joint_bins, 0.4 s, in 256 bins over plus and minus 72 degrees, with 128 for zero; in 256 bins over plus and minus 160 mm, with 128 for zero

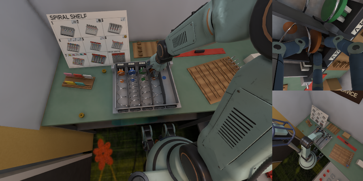R joints -8 9 125 -6 15 13, 437 60 60, 34 4 -94, 94 -2 34, 29, tips 0 -22 146, 19 11 146, -19 11 147. Torso joints 174. Base. Camera 40 205 602, 42 -4 -90, -9 -100 0

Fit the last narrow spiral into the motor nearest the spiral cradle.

128 122 132 128 130 128 51 128 128 128 128 128 128 128 128 128 128 128 128 128
